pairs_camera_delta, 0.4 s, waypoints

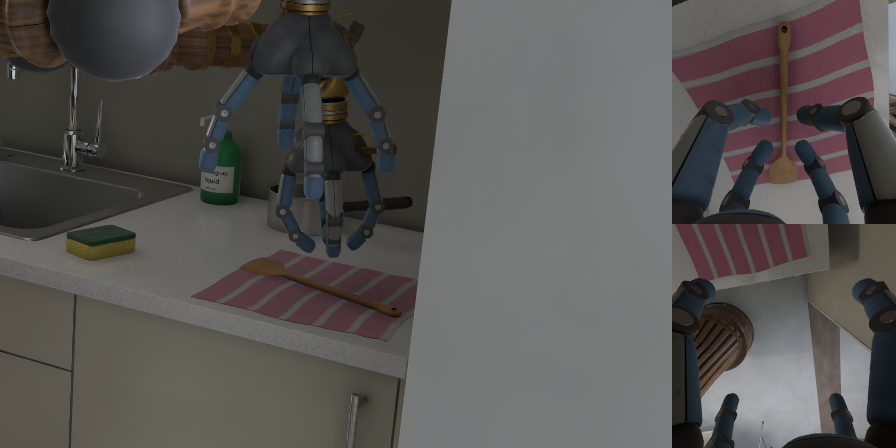R -46 -79 1368, -5 95 32, 19 32 -93, 195, tips 0 -110 179, 109 0 179, 0 109 179, -109 0 179. L -8 24 1668, 3 97 25, 10 24 -96, 48, tips 0 34 178, 33 -1 178, 1 -33 178, -33 1 178. Camera 535, 10 -96 -26

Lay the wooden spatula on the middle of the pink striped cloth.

R: position x=+0 y=+0 z=+0 rotation rx=+0.0 ry=+0.0 rz=-0.1 | L: position x=-22 y=-53 z=-14 rotation rx=+0.3 ry=+3.7 rz=-14.6 grip=+26 thumb thumb_x=+0 thumb_y=+12 thumb_z=+1 index index_x=+14 index_y=+1 index_z=+0 middle middle_x=+0 middle_y=-13 middle_z=+1 ring ring_x=-15 ring_y=-1 ring_z=+1
